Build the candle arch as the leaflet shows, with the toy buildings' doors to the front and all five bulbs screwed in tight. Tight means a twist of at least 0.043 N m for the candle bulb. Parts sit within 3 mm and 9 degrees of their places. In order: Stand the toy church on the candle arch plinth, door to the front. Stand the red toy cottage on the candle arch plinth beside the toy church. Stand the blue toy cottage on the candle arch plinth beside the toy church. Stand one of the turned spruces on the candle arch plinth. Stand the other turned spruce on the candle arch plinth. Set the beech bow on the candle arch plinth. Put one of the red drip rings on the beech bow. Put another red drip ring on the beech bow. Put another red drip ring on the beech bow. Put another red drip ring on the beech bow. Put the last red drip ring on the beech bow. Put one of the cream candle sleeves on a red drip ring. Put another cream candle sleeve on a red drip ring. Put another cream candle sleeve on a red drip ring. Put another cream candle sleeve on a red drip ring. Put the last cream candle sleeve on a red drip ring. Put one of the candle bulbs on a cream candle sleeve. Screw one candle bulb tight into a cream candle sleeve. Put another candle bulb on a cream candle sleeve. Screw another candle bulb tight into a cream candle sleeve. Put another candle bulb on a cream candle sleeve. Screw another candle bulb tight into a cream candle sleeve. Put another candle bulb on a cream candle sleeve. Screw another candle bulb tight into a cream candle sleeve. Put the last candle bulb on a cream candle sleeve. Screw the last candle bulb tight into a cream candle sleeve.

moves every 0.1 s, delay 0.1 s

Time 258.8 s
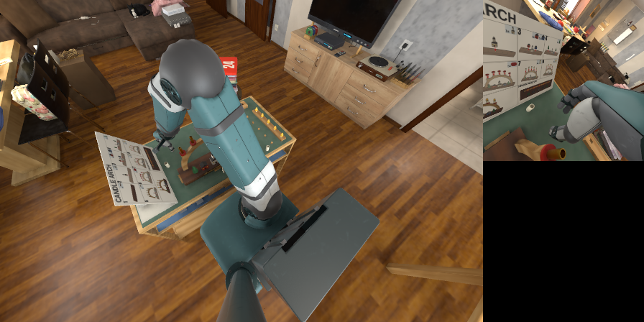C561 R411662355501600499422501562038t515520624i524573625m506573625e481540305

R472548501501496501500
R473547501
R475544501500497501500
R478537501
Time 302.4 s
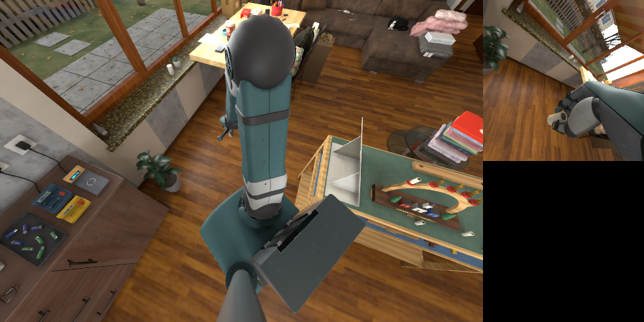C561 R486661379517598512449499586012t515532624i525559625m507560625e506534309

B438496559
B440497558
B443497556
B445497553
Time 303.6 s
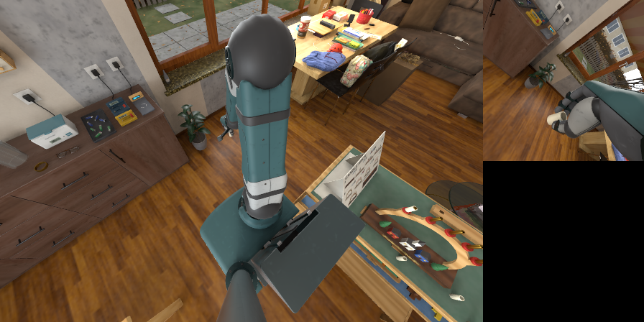C561 R486661379517598512449499586012t515532624i525559625m507560625e506534308

B476500522
B479500518
B483500516
R500500501 B487500514
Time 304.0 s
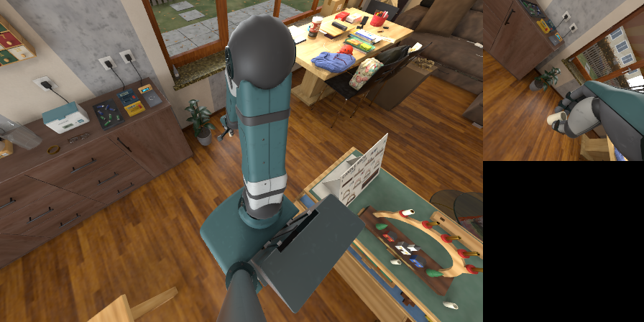C561 R486661379517598512449499586012t515532624i525559625m507560625e506534307

R501500500500500500500 B492500510
B495500507
R500501501 B497500504
B494500503
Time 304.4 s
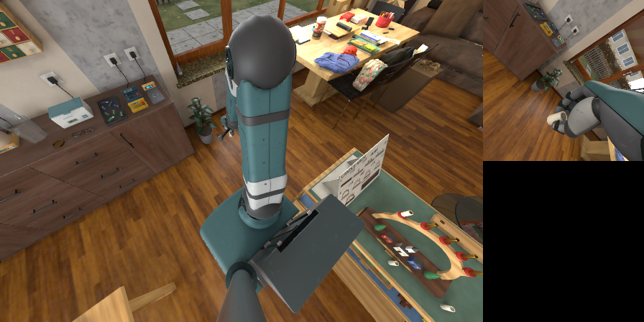C561 R486661379517598512450499586012t515532624i525559625m507560625e507534306

B488500502
B479500502
B472500501
B464500500
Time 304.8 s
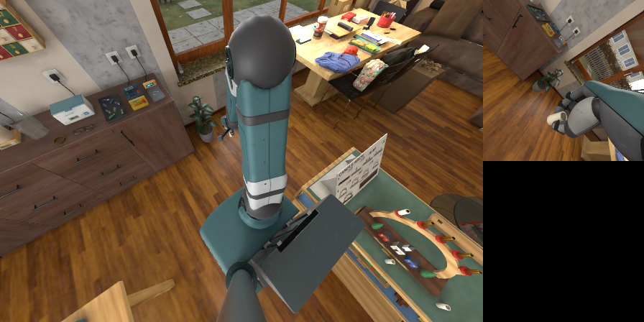C561 R487662379518598511450499586012t515532624i525559625m507560625e506534307

B458500500
B451500501
B446500503
B440500504
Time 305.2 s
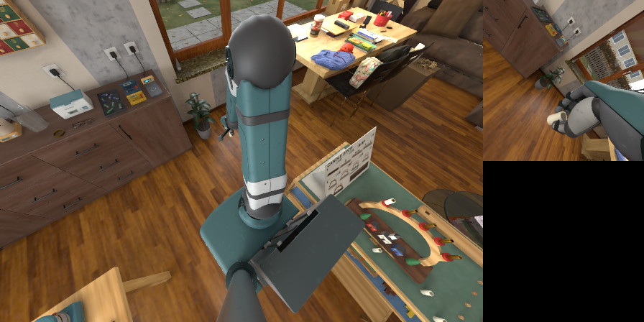C561 R486661379518598511450499586012t515532624i525559625m507560625e505534308

B436500504
B432500505
B429500505
B426500506
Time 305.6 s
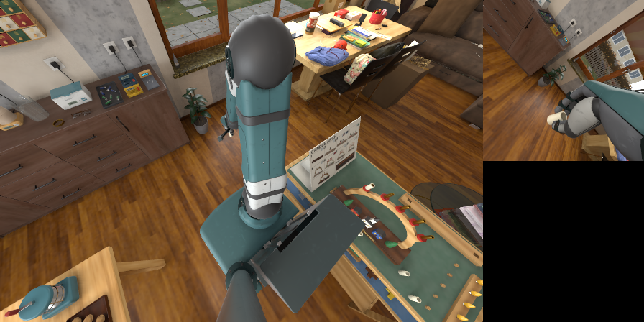C561 R486661379517598512450499586012t515532624i525559625m507560625e505534309

B424500506
B423500507
B423500507
B425500507
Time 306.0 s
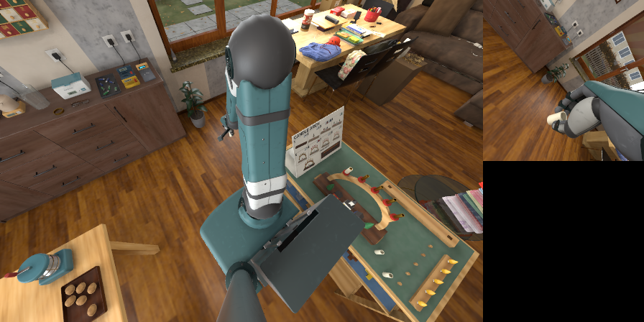C561 R486661379517598512450499586012t515532624i525559625m507560625e504534309

B426500506
B428500506
B431500506
B435500506
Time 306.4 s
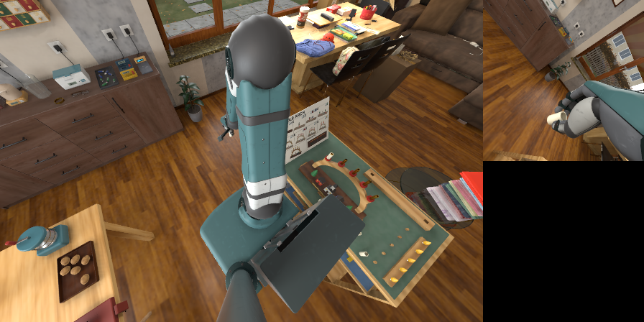C561 R486661379517598512450499586012t515532624i525559625m507560625e504534309

R499500501 B439500505
Rt503508498i498494498m499497499 B444500505
B450500505
B456500504
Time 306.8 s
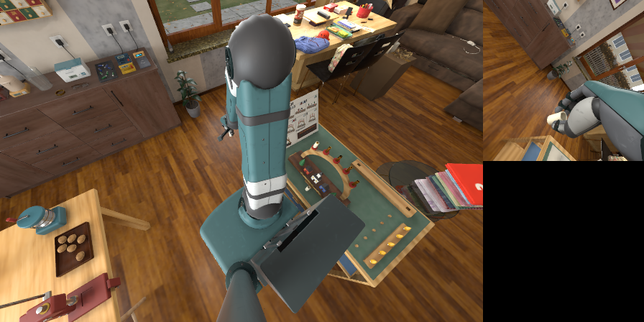C561 R486661379517598512450499586012t515532624i524559625m506559625e505534308

B463500503
B470500502
B477500502
B485500502
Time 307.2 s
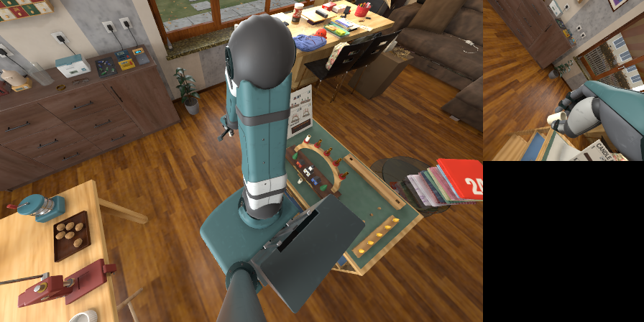C561 R486661379517598512450499586012t516532625i524559625m506559625e506534307

Rt501508498m501499499 B492500501
B498500497
B500500490
B501500481
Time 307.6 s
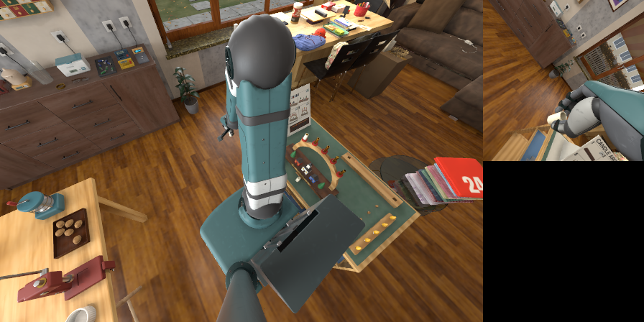C561 R486661379517598512450499586013t516532625i524559625m507559625e507534306

B500500471
R501500500 B500500462
B500500453
B500500446
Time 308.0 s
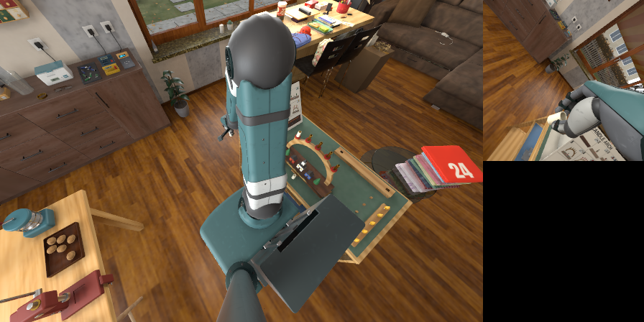C561 R486661379517598512450499586013t516532625i524559625m507559625e506534306

B500500439
R501500500500501500500 B500500432
B500500426
B500500422
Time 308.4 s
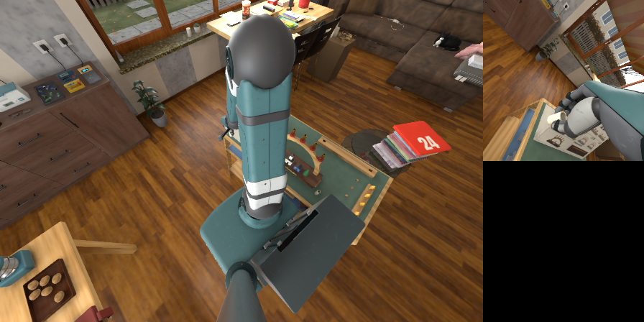C561 R487661379517598511450499587013t516532625i524559625m507559625e506534306

B500500418
B500500415
B500500413
R501500501 B500500413
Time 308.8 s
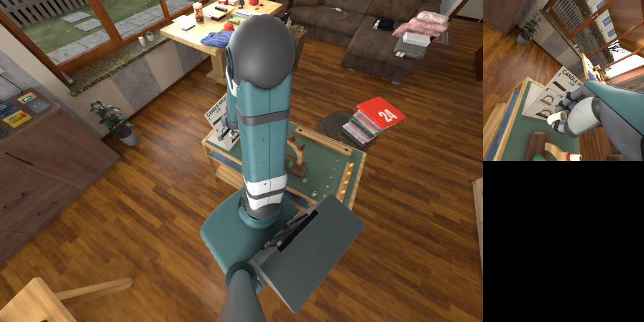C561 R487661379517598511450499587013t516532625i524559625m507559625e506534305

Rt500508498 B500500413
B500500415
B500500417
B500500421
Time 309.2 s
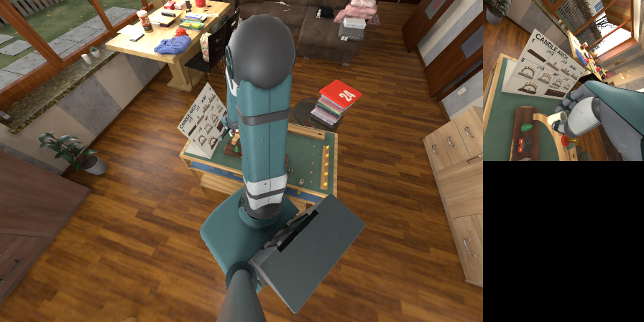C561 R487661379517598511450499587013t514532624i524559625m507559625e506534306

B500500426
B500500432
R500500499 B500500438
B500500445
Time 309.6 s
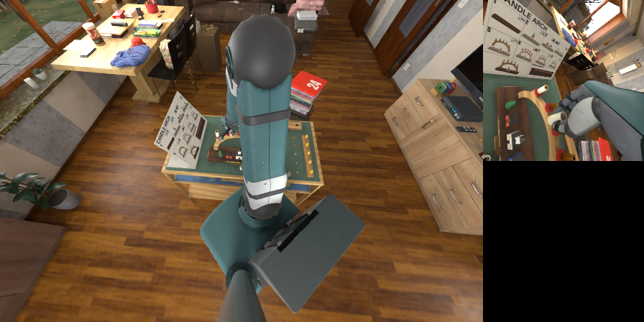C561 R487661379517598511450499587013t514532624i524559625m507559625e506534306

R499499500500500500500 B500500452
B500500461
R500500500 B500500470
B500500480
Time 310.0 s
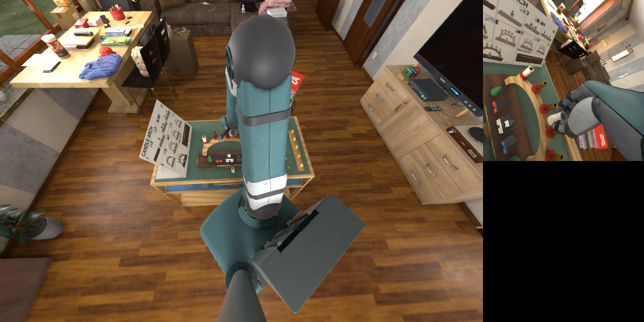C561 R486661379517598511450499587013t514532624i524559625m507559625e506534306

R500500499 B500500489
R499500500t503508498
R499500500
hold
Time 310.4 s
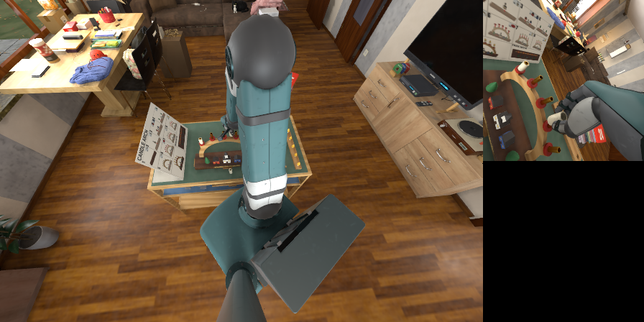C561 R486661379517598511450499587013t515532624i524559625m507559625e507534306

hold
R488497503500498501500
R474495506499496501500
R462495509499494502500
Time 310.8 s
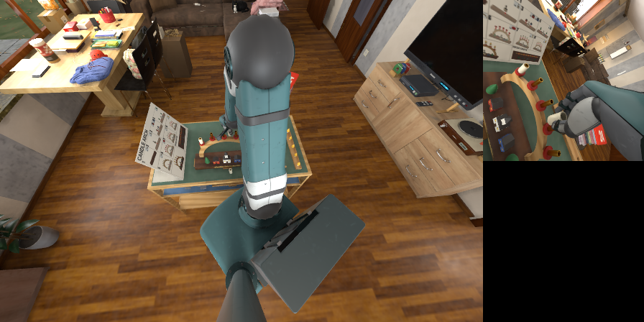C561 R483661380516598512449498586013t515532624i524559625m507559625e506534306

R456496510499494502500
R456498510499494503500
R460500508499495503500t502510498i499493498
R469505506t502511497
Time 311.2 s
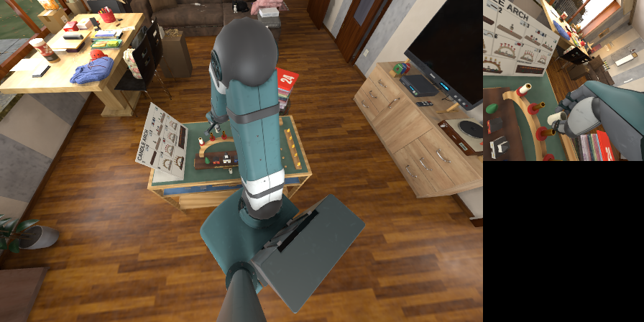C561 R467659384513599511442498581013t515532624i524559625m507559625e501536309

R478508504499498502500i498492498m499497499
R487511502t502507498i498494498m499498500
R494512501
R498508500
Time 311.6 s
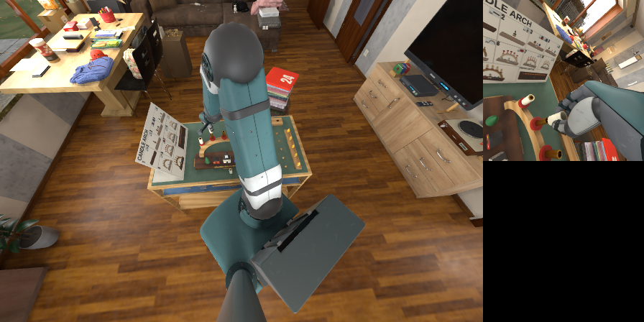C561 R459663386511599510440498580012t515532624i524559626m506559625e497539313

hold
hold
hold
hold
hold
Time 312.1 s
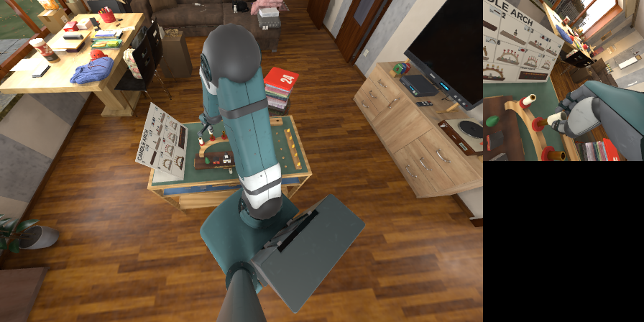C561 R459664386510599510440498580012t515532625i524559626m506559625e496540315

R500500500
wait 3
Rt501508498
R500501500
R500504500
R500505501
R500506501
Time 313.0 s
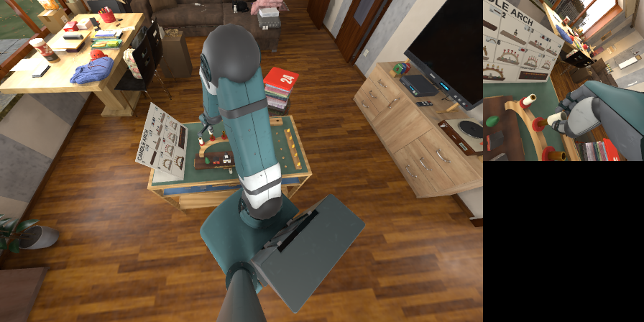C561 R459665386510599510440498580012t515532624i524559626m506559626e495540316

R500506500
R500506499
R500506500
R500506500
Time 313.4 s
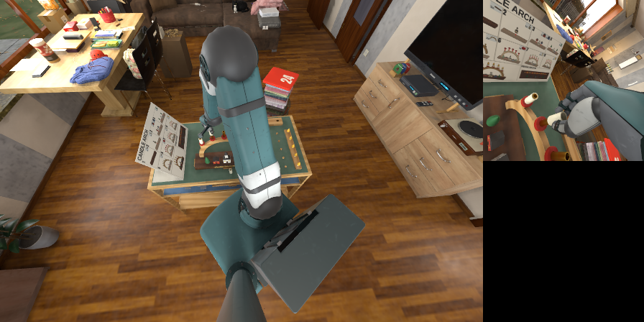C561 R459668386510599510440498580012t515532624i524559626m506559626e495541317

R500506500
R500506500
R500505500
R500505500
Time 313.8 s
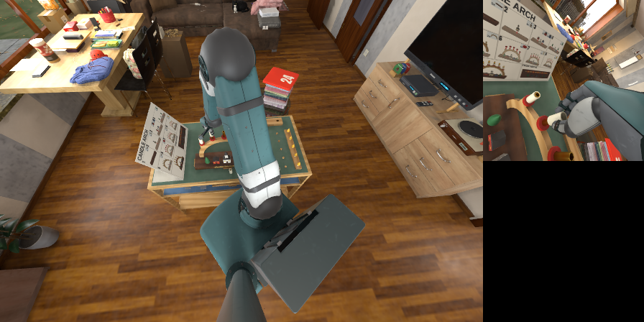C561 R459670386510599510440498580012t515532624i524559626m506559626e494542319

R500506500
R500506500
R500506500
R500506500
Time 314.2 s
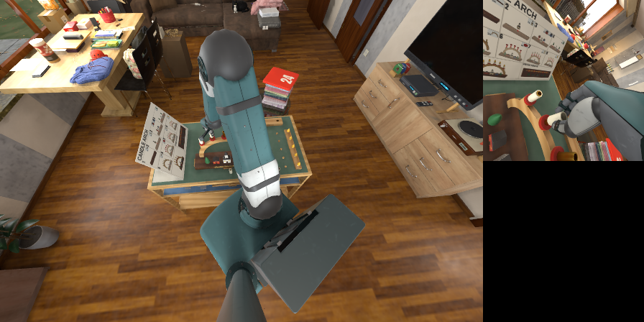C561 R459672386510599510440498580012t515532624i524559626m506559626e493544321

R500506500
R500506500
hold
R501502499
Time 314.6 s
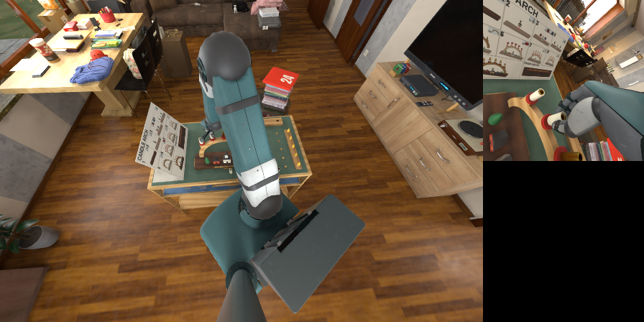C561 R459675386510599510440498580012t515532624i524559626m506559626e492545323

hold
R500500500
hold
hold
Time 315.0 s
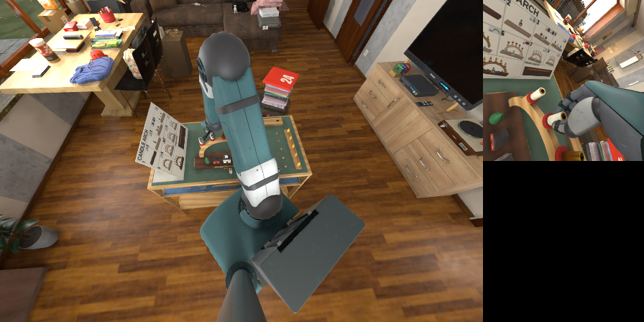C561 R459675386510599510440498580012t515532624i524559626m506559626e492545323

hold
Rt500504499i500497499m500499499
Rt501500500i500499500m500499500
Rt500498500i500502500m500502500
Rt500496500i500504500m500505500
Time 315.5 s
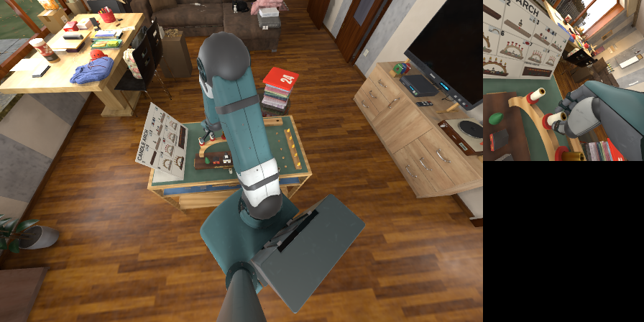C561 R459675386510599510440498580014t515531625i524560626m506559626e492545323

Rt500496500i500504500
Rt500498500i500504500m500504500
Rt501500500
hold
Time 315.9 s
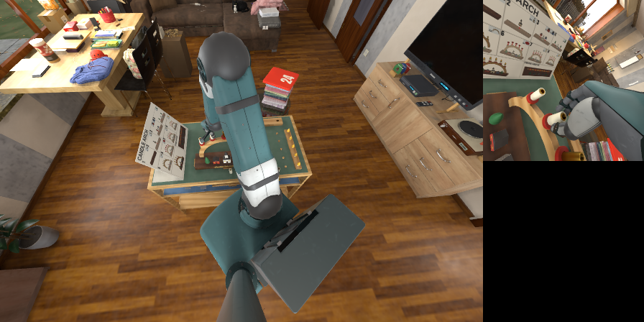C561 R459675386510599510440498580022t514527625i524564626m506565625e492545323

hold
Rt500501500
hold
Rm501500500
hold
R500494500t500497500i500503500m500503500
R500483500m500503500
R501475499
R502474498
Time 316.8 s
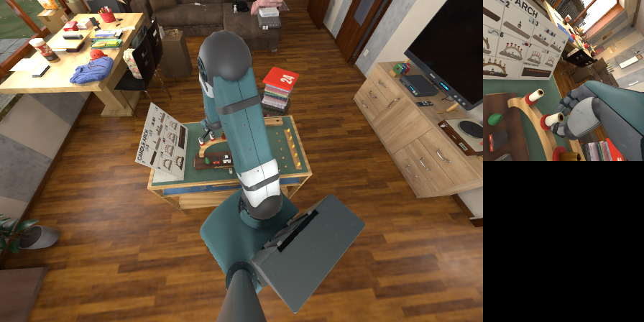C561 R459673386510599510440498580026t515526625i524567626m506567625e493544321

R504479496499501500500
R507485493498503501500
R511493488498504501500
R514500483499504502500
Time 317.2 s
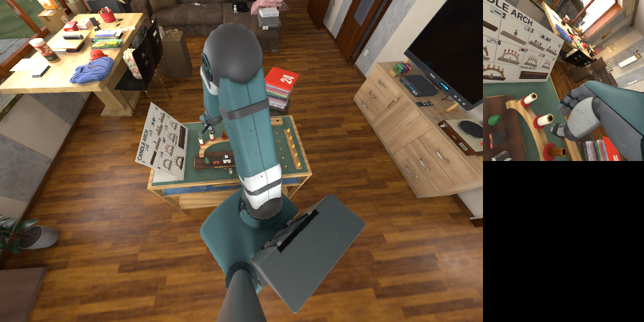C561 R460664384510599509441499581028t515525625i524568626m507568625e497539313

R516509481499505502500
R518519480498506502500
R519531480498506502500
R519540479498506502500
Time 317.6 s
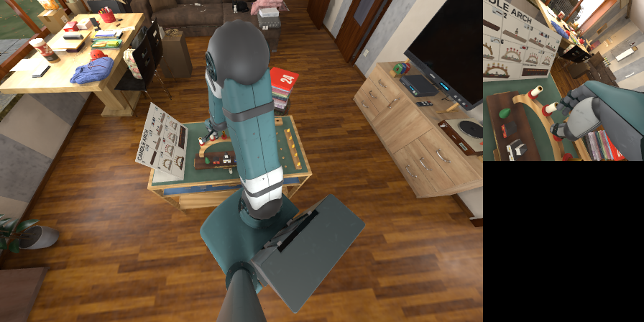C561 R466667376508600506447499585028t515525625i524568626m507568625e499537312

R519545479498506502500
R518548480498506502500
R518549480498506502500
R518549480499506502500
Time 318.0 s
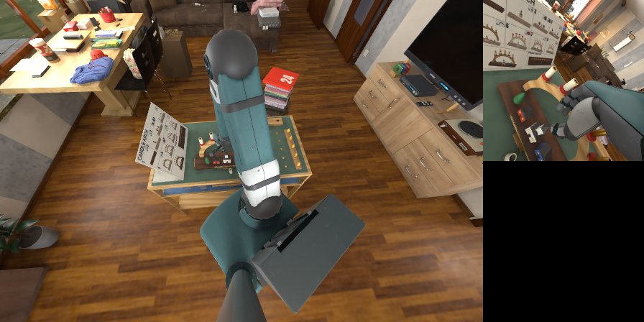C561 R474685368505600503455499589028t515525625i524568626m507568625e495546325

R517546481499506502500
R516543482499506502500
R514538485499505502500
R512532487499504501500
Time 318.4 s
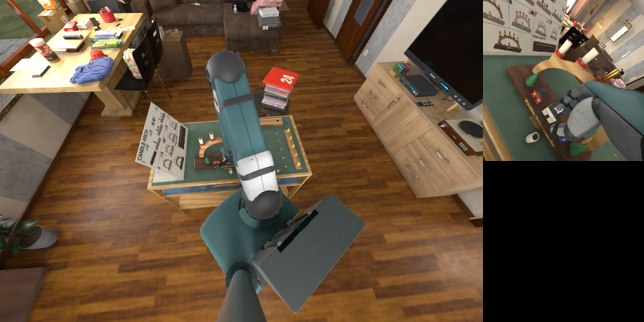C561 R480704360502600501462500593028t515525625i524568626m507568625e490563342

R510525490500504501500
R507519492500503501500
R504512495
R502505498
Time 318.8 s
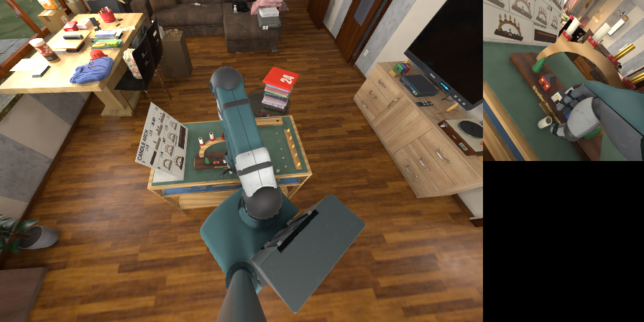C561 R484715355500600500468500595028t515525625i524568626m507568625e490577350

hold
hold
R500500500
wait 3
R498510504
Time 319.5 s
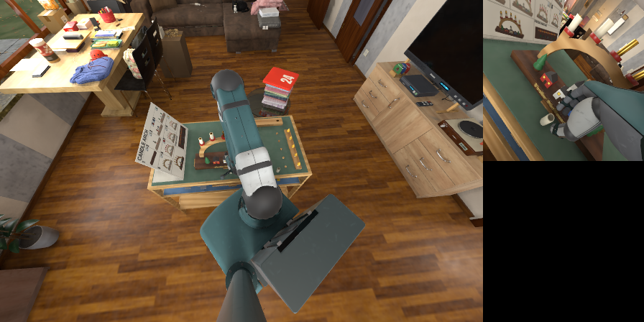C561 R485716354500600500468500595028t515525625i524568626m507568625e490579351

R496519507
R495524507
R497522505
R499519502
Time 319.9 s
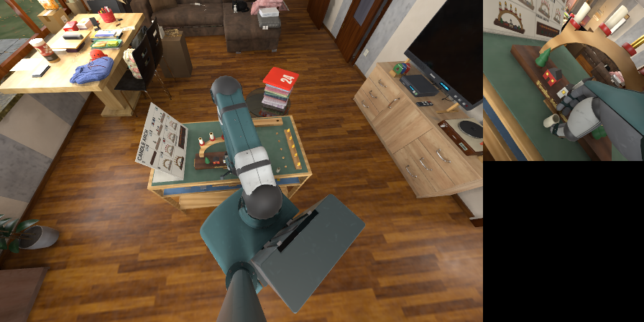C561 R483724357500600500468500595028t515525625i524568626m507568625e488585353

R500515500
R500508500500500500500
R500503500
hold
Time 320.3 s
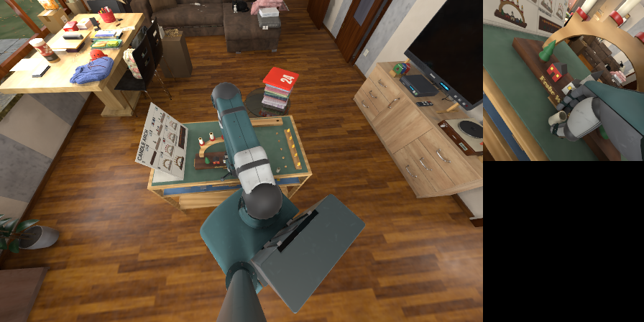C561 R483729357500600500468500595028t515525625i524568626m507568625e488592355

hold
Rt500507500i500494500m500495500
hold
Rt500506500i500493500m500495500
Rt500505500i500493500m500495500
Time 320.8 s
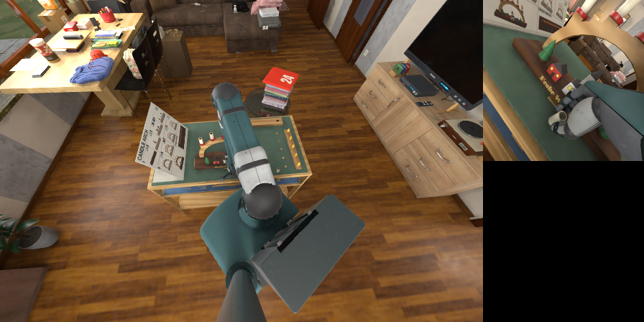C561 R483729357500600500468500595019t515530625i524564626m507564625e488592356

Rt500505500i500493500m500495500
Rt500500499i499499499m500495499
Rt501505498i499496498m500499499
Rt501510497i499495498m500498498
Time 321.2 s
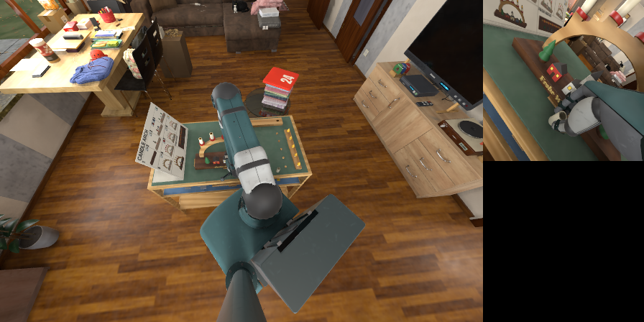C561 R483729357500600500468500595013t515531625i525559626m507560626e488592356

Rt501513497i499494499m500497499
hold
Ri498493498m499496498
hold
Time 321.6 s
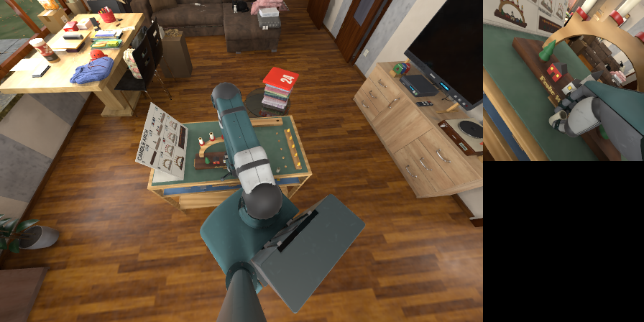C561 R483729357500600500468500595012t515533624i525560626m507561626e488592356

Rt502510497m499495498
hold
hold
R500489500t502511496i499492497
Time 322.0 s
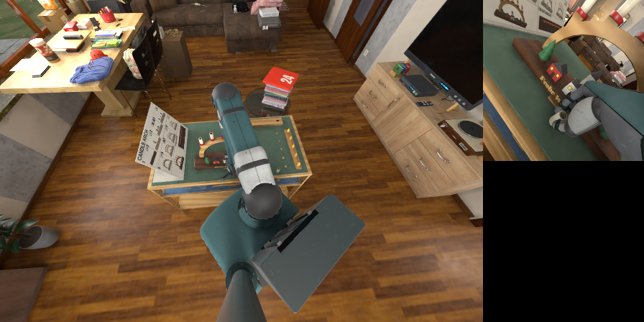C561 R483729357500600500468500595011t515533625i524559626m506560625e488592356

R499477501
R498468505
R498464510t502512497i498493498
R497457514
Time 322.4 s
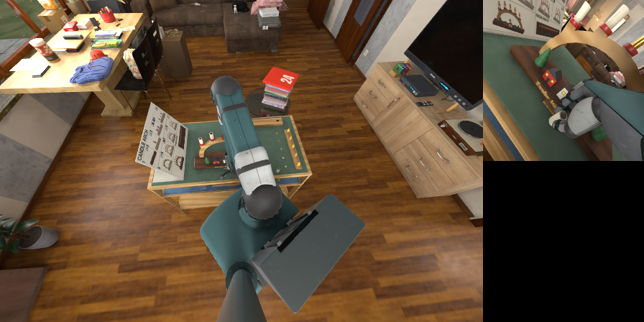C561 R483721358500600500468500595011t515533624i525559626m506560625e488583353

R496449516
R495445518500501500500
R496444518
R496444518
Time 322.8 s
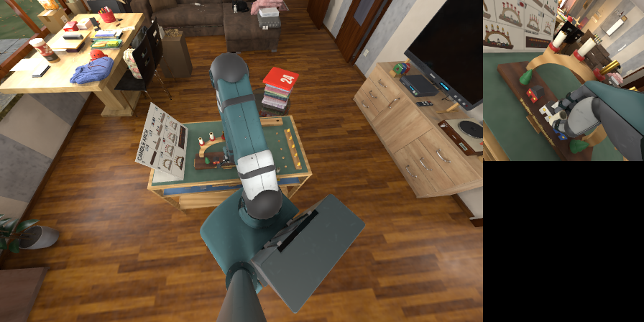C561 R481701364500600500468500595011t515533624i524559626m506560625e493561341

R495444518
R495448518
R495452518
R495458521500501500500
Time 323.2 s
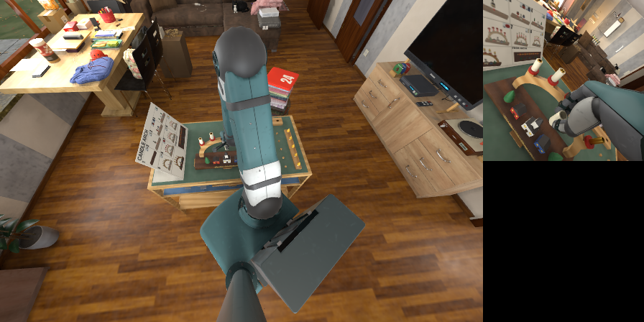C561 R479679372500600500468500595011t515533624i524559626m506560625e500542321

R495464523
R495471523
R495477522
R495486519
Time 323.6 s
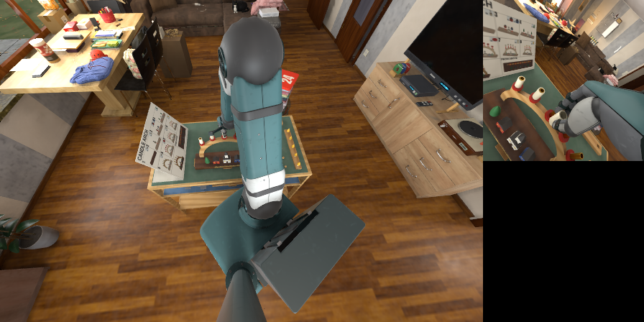C561 R477663380500600500469500595011t515533624i524559626m506560625e504536310

R496495515
R498504509
R499510503
R500508500
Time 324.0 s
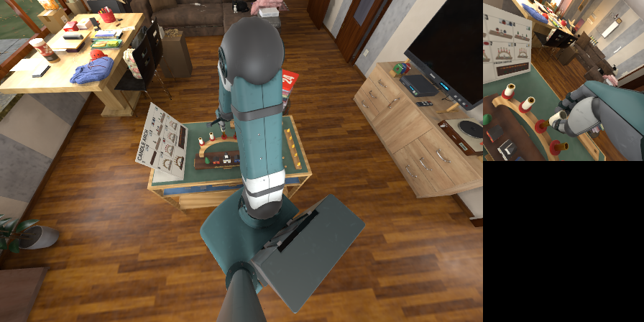C561 R476660386500600500469500595011t515533624i524559626m506560625e504536311

R500504500t501511497
hold
hold
hold
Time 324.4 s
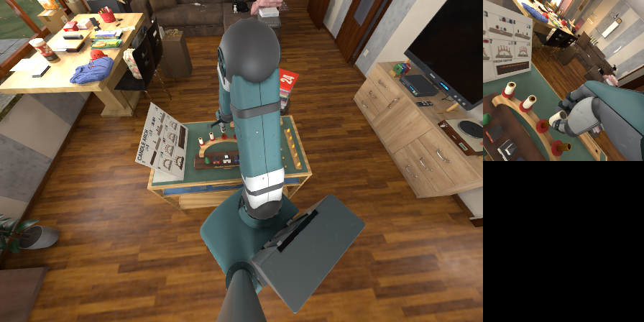C561 R476663387500600500469500595011t514533624i524559626m506560625e503537313

hold
hold
R501500500500502501500
R501501501502504503500
R501502501502504504500
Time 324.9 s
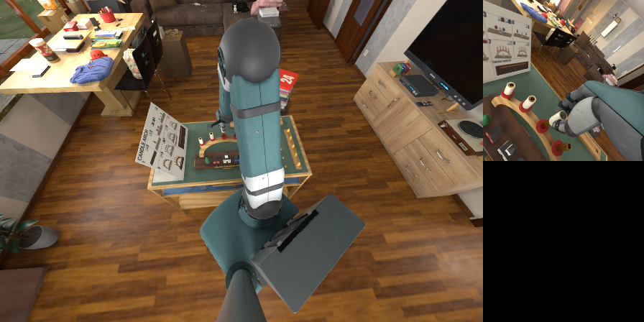C561 R476663387499600500471499596011t514533624i524559626m506560625e503537313

R501504501
R501506500
R500506500
R500506500500500500500
